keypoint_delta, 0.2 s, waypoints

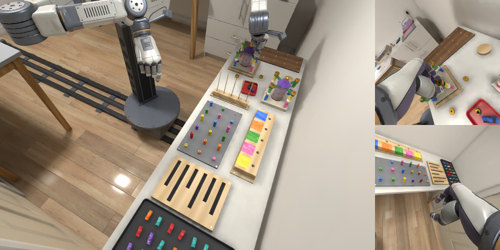R -101 507 589, 0 100 0, 38 0 -92, 17, tips 15 24 125, 15 69 126, 6 43 74, -10 40 66, -22 39 60. L 364 594 862, 0 100 0, -57 0 -82, 7, tips 17 -30 124, 16 -60 125, 7 -45 63, -10 -42 56, -22 -41 51. Base. Camera 1517, 3 81 58, 100 -4 0

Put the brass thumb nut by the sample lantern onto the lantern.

R500500500498500504502500496t500500500i500500500m500500500r500500500l500500499 L500501500504501506496501494t501484495i502515494m500500500r500500500l501501501 B500500500
